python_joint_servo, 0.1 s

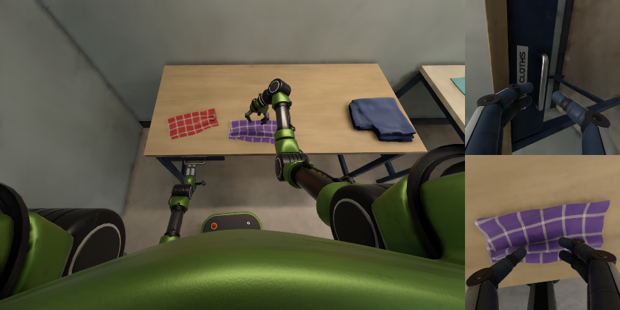R joints 3 28 73 40 -95 101, 641 -179 908, 0 0 -100, -14 -99 1, 50, tips 0 -34 145, 12 33 147, -12 33 146. L joints -4 -24 95 0 -47 1, 443 194 752, 90 -6 -44, -44 3 -90, 30, tips 0 24 145, 12 -23 147, -12 -23 147. Torso joints 677. Base. Camera 94 -5 1661, 42 -3 -91, -8 -100 0
right.servo_j([0.049, 0.483, 1.279, 0.693, -1.659, 1.764])
right.gripper.move(0.050)
right.move_thumb(0.000, -0.034, 0.145)
right.move_index(0.012, 0.033, 0.147)
right.move_middle(-0.012, 0.033, 0.146)
left.servo_j([-0.078, -0.419, 1.658, -0.005, -0.820, 0.016])
left.gripper.move(0.030)
left.move_thumb(0.000, 0.024, 0.145)
left.move_index(0.012, -0.023, 0.147)
left.move_middle(-0.012, -0.023, 0.147)
torso.move(0.677)
base.move(0.000, 0.000, 0.000)

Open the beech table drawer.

right.servo_j([0.049, 0.482, 1.281, 0.693, -1.660, 1.764])
left.servo_j([-0.073, -0.332, 1.574, -0.002, -0.854, 0.010])
